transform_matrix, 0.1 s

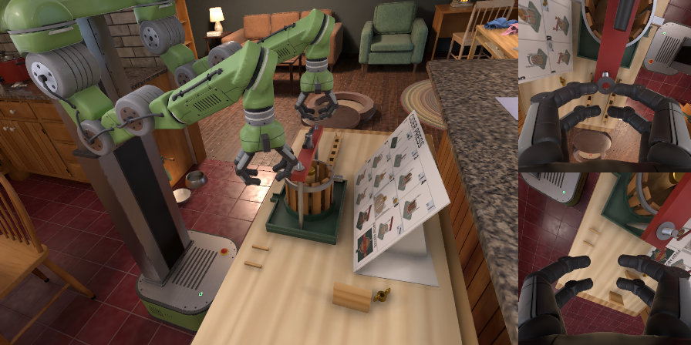R 577 -200 273, 0 0 -100, 87 50 0, 34, tips 18 -25 131, 18 25 131, -18 24 130, -18 -25 130. L 627 131 276, 0 3 -100, -98 -20 -1, 19, tips 18 19 131, 18 -16 132, -18 -13 131, -18 12 130. Base. Camera 782 -687 668, -34 74 -58, 93 34 -11
right matrix: -0.499 0.867 0.001 0.577 0.867 0.499 0.003 -0.200 0.002 0.002 -1.000 0.273; gripper: 0.034; thumb: 0.018 -0.025 0.131; index: 0.018 0.025 0.131; middle: -0.018 0.024 0.130; ring: -0.018 -0.025 0.130
left matrix: 0.204 -0.979 -0.001 0.627 -0.978 -0.204 0.035 0.131 -0.034 -0.006 -0.999 0.276; gripper: 0.019; thumb: 0.018 0.019 0.131; index: 0.018 -0.016 0.132; middle: -0.018 -0.013 0.131; ring: -0.018 0.012 0.130
base: 0.000 0.000 0.000

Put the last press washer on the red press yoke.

right matrix: -0.499 0.866 0.000 0.577 0.866 0.499 0.002 -0.200 0.002 0.001 -1.000 0.273; middle: -0.018 0.025 0.130
left matrix: 0.203 -0.979 0.002 0.630 -0.979 -0.203 0.033 0.127 -0.032 -0.008 -0.999 0.273; gripper: 0.004; thumb: 0.018 0.016 0.130; index: 0.018 -0.013 0.130
